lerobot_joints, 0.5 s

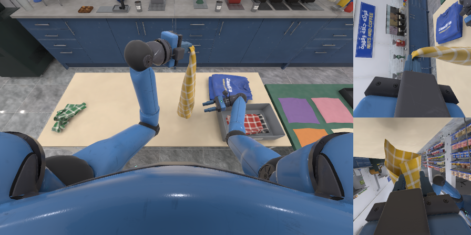R joints 22 27 59 69 -115 76, 532 -193 186, -10 95 -29, -99 -11 -1, 40. L joints -20 37 135 21 -100 -90, 549 -39 591, 71 -63 -30, -26 16 -95, 3. Torso joints 756. Base. Head 0 62. Camera 95 0 863, 47 0 -88, 0 -100 0
{"right_j1.pos": 21.8, "right_j2.pos": 26.9, "right_j3.pos": 58.7, "right_j4.pos": 68.8, "right_j5.pos": -115.0, "right_j6.pos": 76.2, "right_grip.pos": 43, "left_j1.pos": -20.2, "left_j2.pos": 36.6, "left_j3.pos": 134.8, "left_j4.pos": 20.8, "left_j5.pos": -99.6, "left_j6.pos": -90.3, "left_grip.pos": 3, "t1.pos": 756.0, "forward.pos": 0.0, "left.pos": 0.0, "turn_left.pos": 0.0, "pan.pos": 0.1, "tilt.pos": 62.0}

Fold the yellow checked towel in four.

{"right_j1.pos": 20.9, "right_j2.pos": 28.0, "right_j3.pos": 56.6, "right_j4.pos": 68.2, "right_j5.pos": -115.2, "right_j6.pos": 74.9, "right_grip.pos": 43, "left_j1.pos": -12.3, "left_j2.pos": 37.9, "left_j3.pos": 130.5, "left_j4.pos": 40.3, "left_j5.pos": -99.1, "left_j6.pos": -94.9, "left_grip.pos": 4, "t1.pos": 756.0, "forward.pos": 0.0, "left.pos": -0.1, "turn_left.pos": 0.0, "pan.pos": 0.1, "tilt.pos": 62.0}
